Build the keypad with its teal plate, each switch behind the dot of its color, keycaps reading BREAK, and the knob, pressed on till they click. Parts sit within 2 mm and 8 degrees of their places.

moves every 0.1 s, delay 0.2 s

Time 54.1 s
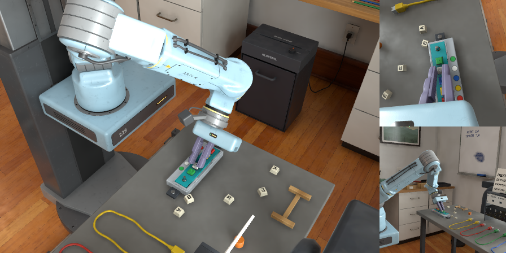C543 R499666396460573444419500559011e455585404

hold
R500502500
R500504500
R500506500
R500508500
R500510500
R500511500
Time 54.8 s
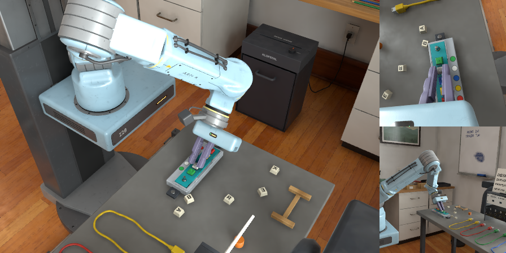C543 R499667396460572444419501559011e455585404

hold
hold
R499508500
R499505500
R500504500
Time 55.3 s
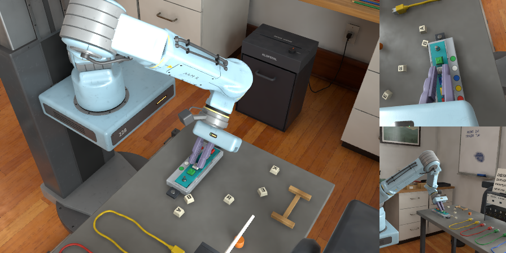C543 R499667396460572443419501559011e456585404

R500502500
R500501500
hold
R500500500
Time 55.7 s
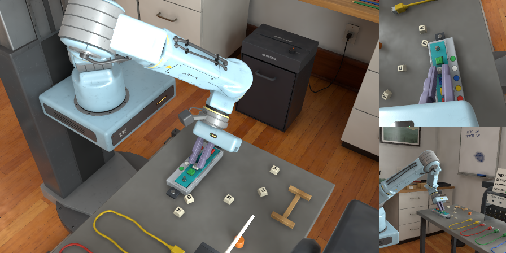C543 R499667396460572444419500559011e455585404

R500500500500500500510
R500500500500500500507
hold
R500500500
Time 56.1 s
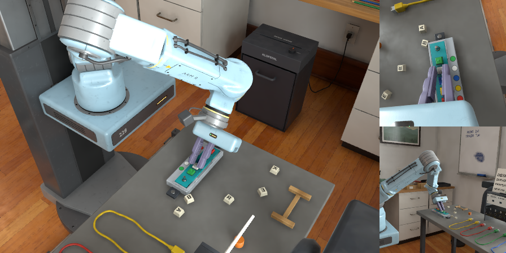C543 R499667396460573444419500559016e455585404

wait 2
R500497500
R499493500501499500505
R497491498502494499500
R495491495504488499500
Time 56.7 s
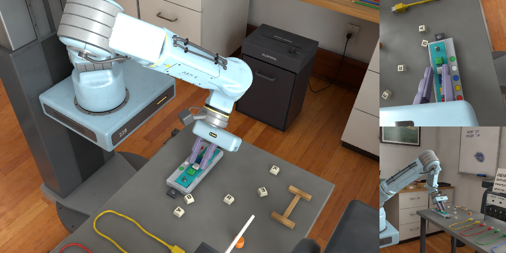C543 R499666396460573445419500559019e455584404

R494493492506481498500
R493496489507475497500
R491498488505471497500e453499495
R492499488503471498500
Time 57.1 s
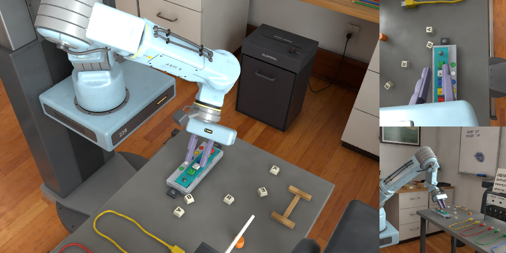C543 R498663394470577443410498544024e446581405

R493500488501471498500
R493500488499471497500
R493501487497472497500
R494502487495473498500e459511499
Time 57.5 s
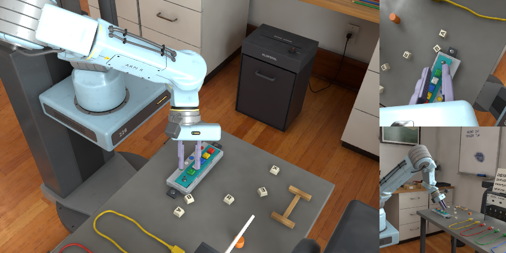C543 R494662389498580440400500502024e426580404

R496503488494476499500e465513498
R498503489494482499500
R501504491496489499500
R501505492
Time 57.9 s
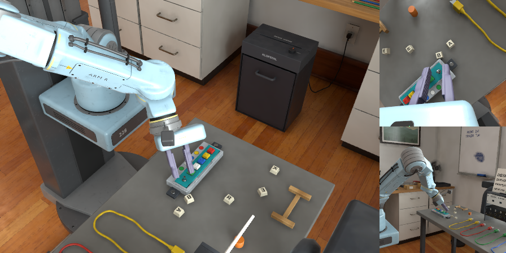C543 R492663383524576440407500463024e409584404

R501504495500499499500
hold
R500500500500500500500
hold
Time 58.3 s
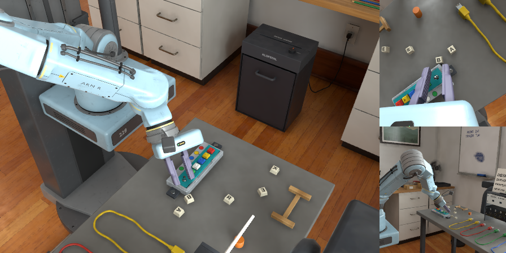C543 R492665380532574440412500453024e405587403

hold
hold
R503504496
R505509491
R507514488
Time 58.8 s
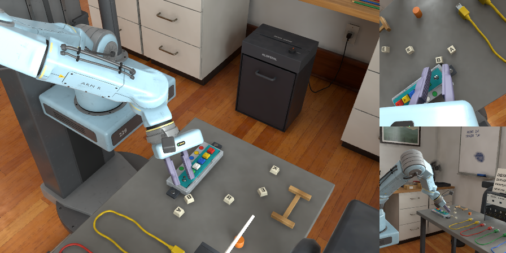C543 R492665380532574440412500453024e405587403

R507515488
R506512492
R503506497
R501503499
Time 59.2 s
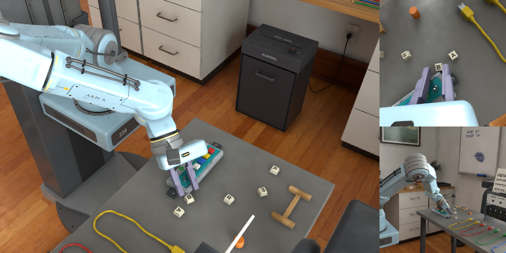C543 R494670375531574440411500453024e408592399

hold
R500500500
R500499500500500500485
R500500500
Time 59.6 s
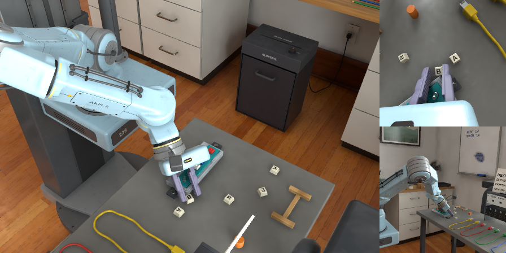C543 R495672374531574440411500453024e409593397

hold
hold
hold
hold
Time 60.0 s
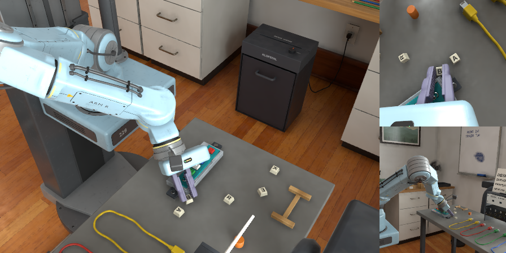C543 R495671374531574440411500453014e409593397

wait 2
R500496500
R500491500
R501482502500499500500
R502475505500498500500
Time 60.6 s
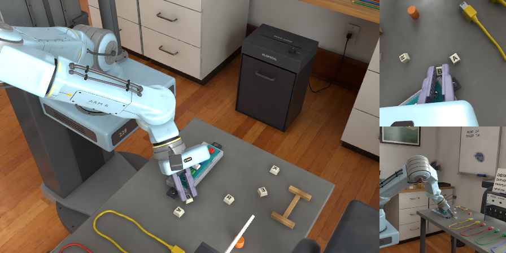C543 R495670374531574440412500453014e409593398

R507471516500493500500e494482515
R513472528501488501500e496483514
R516482536501485501500
R519493540501483500500
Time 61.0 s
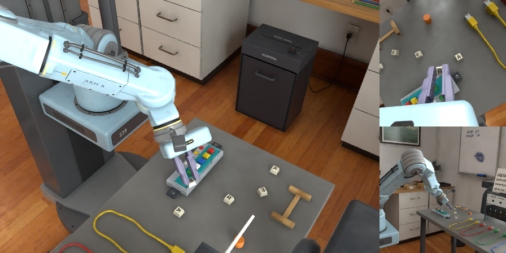C543 R498660379536574443415500447014e407586403

R519500540500483499500
R519502540500483499500e509504495
R516507534500485499500e510508491
R511512525499489499500e511510489
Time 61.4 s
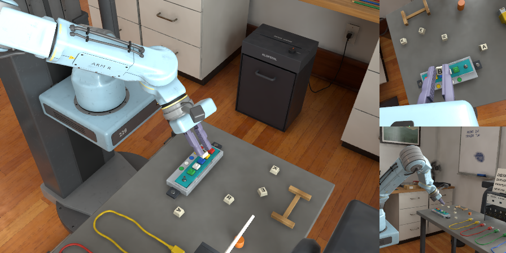C543 R505657394547574452428500430014e409582405

R506512514499494499500
R502510505500498500500
R500505500
R500502500
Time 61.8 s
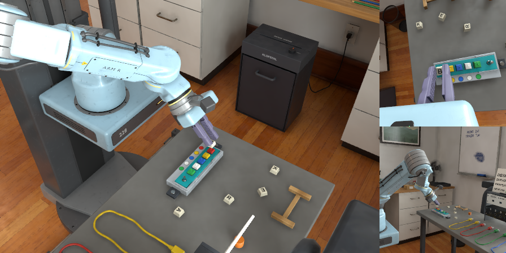C543 R510661405555573460441500419014e413586401

hold
hold
hold
R501503499503499503500
R501505499505499506500
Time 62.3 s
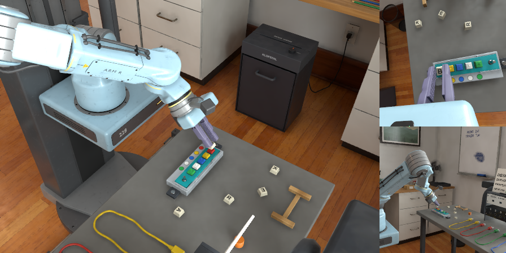C543 R510662406555574460441500419014e414587400

R501505500503499505500
R501505500501500502500
R500505500
R500505500
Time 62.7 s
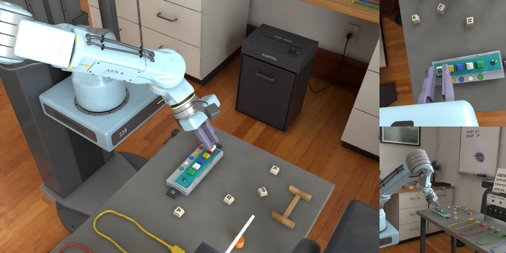C543 R510664405551578464442500418014e416586401

R500506500
R500508500
R500510500
R500510500
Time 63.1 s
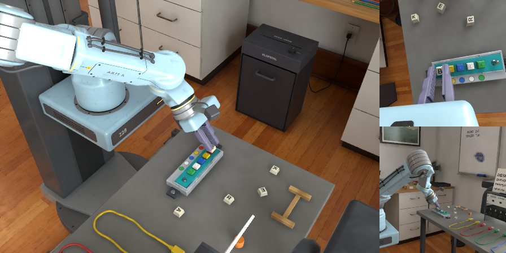C543 R510665405551578464442500419014e416587400

R500511500
R500511500501500502500
hold
hold
R500508500
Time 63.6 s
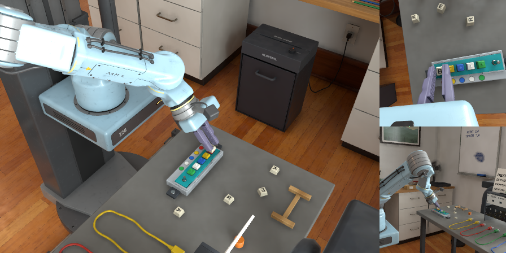C543 R510665405552577463442500419013e416587400

R500505500
R500504500
R500502500
R500501500
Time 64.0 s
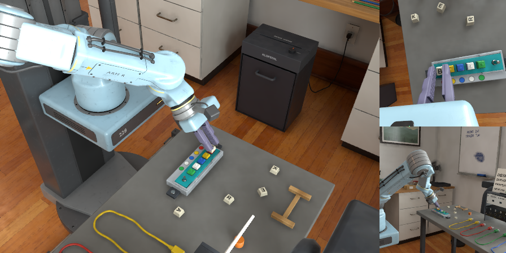C543 R510665405551578464442500419014e416587400

hold
R500500500
R500500500500500500510
R500500500500500500508
hold
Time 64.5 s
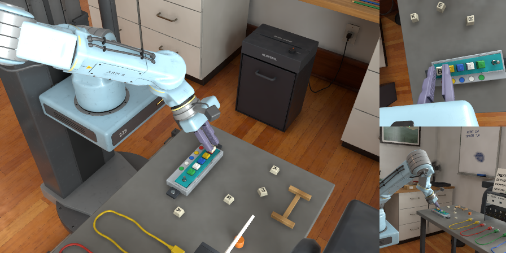C543 R510665405551578464442500419014e416586401

hold
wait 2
R499497500
R500493499500501500503
R503492496500504500500
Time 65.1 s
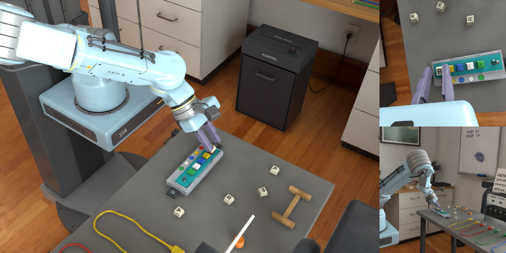C543 R510665405550578464442500419022e416586401

R509493493500507501500
R514495489500512501500
R518497487499516500500e531498498
R520499486498517500500e534500498
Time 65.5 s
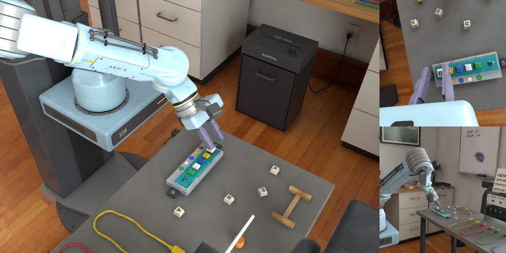C543 R512662404548579461438500422025e418583402

R520500486498517500500
R520500487497516499500
R520500486496516498500
R521502485496517497500
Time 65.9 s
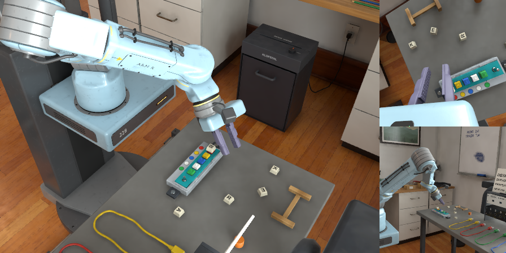C543 R520661398537578449420498439025e432583402

R520504484496516497500
R518506484496513498500
R515508485497510498500
R509507489498505498500
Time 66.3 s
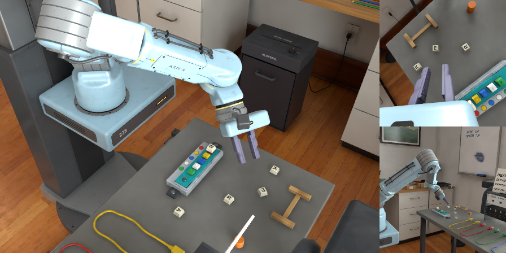C543 R529661391526573437408499461025e447584403

R504506492499502499500
hold
hold
hold
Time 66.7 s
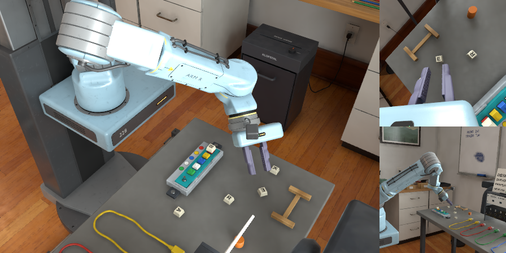C543 R533664386521571433405500470025e454587402

R501500500
hold
R500500500
hold
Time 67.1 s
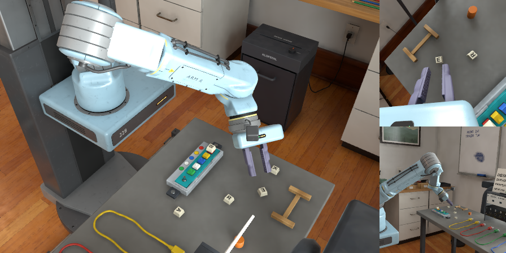C543 R533665386521571433405500470025e454588402

hold
R502504494
R503509489
R505513487
R505513488
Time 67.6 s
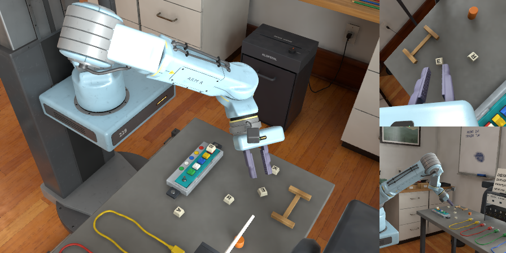C543 R534666384521571433405500470025e455588401

R504511491
R502507495e502508495
Re500505496
hold
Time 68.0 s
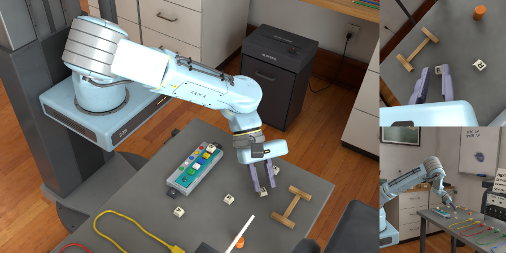C543 R536670380521571433405500470025e456593399

hold
R500500500500500500483
hold
hold
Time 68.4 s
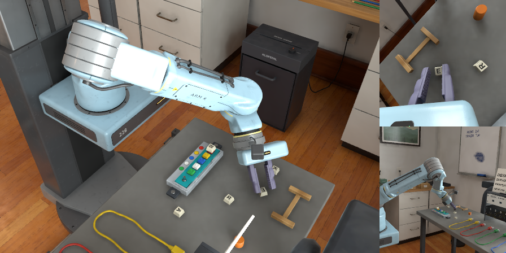C543 R536671379521571433405500470025e456594398

hold
hold
hold
hold
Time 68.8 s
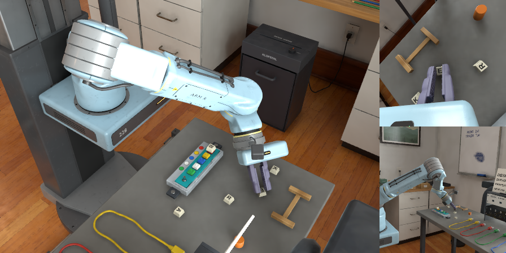C543 R536671379521571433405500470013e456594398

hold
R500497500
R499492500
R497483501500499500500
R493476504501496501500
R484476509502490501500
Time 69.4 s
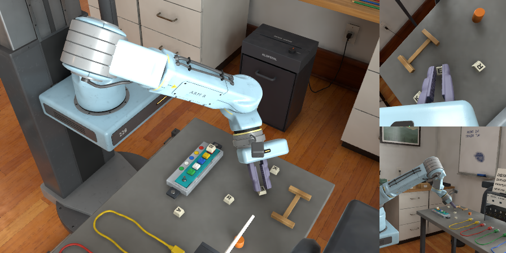C543 R535669379521571433405500470013e456593398

R475481514502485501500
R469489516502483500500
R470496517502483500500e452495500
R470499516501482500500e453499500
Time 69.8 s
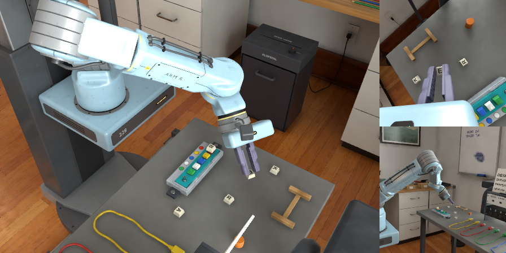C543 R527659384531572438411499455013e444585401

R470500517500482500500e453500502
R469500517499482499500
R471501517499483498500
R475503514499485498500
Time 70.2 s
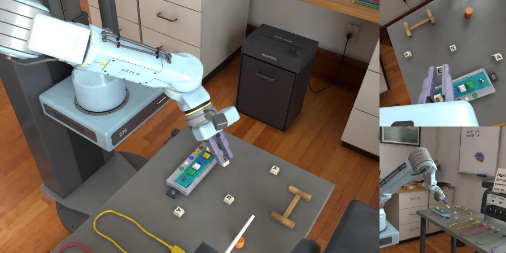C543 R516659390544573448424500436013e423583402

R480506511499488498500
R489508507499493499500
R496508503
R500506500
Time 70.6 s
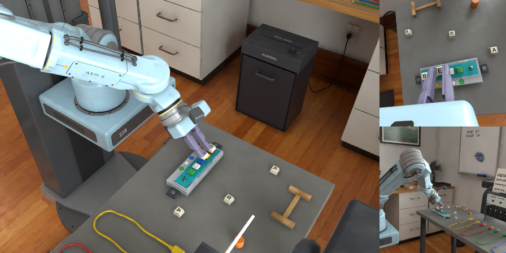C543 R504661397557571458441500419013e406585404

hold
hold
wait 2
R500502500
R500503501
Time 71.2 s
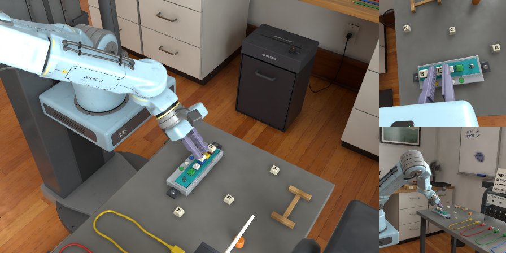C543 R504663397557571458441500419013e405587402

R500504501
R500504500
R500505500
R500505500
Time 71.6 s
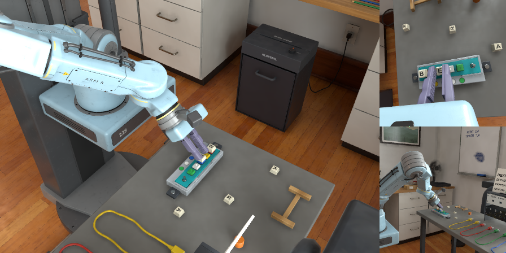C543 R504664398557571458441500419013e405588402

R500506500
R500508500
R500509500
R500511500
